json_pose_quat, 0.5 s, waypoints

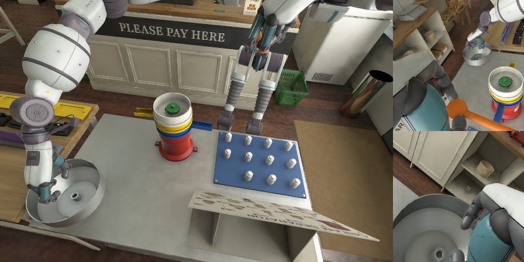R 931 -461 107, 1 0 -100, 93 37 1, 23, tips 24 28 133, 25 89 135, 8 54 93. L 534 12 484, -14 -15 -98, -86 51 5, 16, tips 25 -32 133, 26 -82 136, 9 -55 79. Camera 1017 26 712, -60 -22 -77, -37 93 3
{"right": {"position": [0.931, -0.461, 0.107], "rotation": [0.002, 0.561, 0.828, 0.004], "gripper": 0.023, "thumb": [0.024, 0.028, 0.133], "index": [0.025, 0.089, 0.135], "middle": [0.008, 0.054, 0.093]}, "left": {"position": [0.534, 0.012, 0.484], "rotation": [0.100, 0.494, -0.863, 0.029], "gripper": 0.016, "thumb": [0.025, -0.032, 0.133], "index": [0.026, -0.082, 0.136], "middle": [0.009, -0.055, 0.079]}}

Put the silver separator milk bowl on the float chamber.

{"right": {"position": [0.931, -0.462, 0.007], "rotation": [0.002, 0.560, 0.828, 0.001], "index": [0.025, 0.088, 0.135]}, "left": {"rotation": [0.101, 0.494, -0.863, 0.029], "gripper": 0.000, "thumb": [0.025, -0.042, 0.130], "index": [0.027, -0.071, 0.131]}}
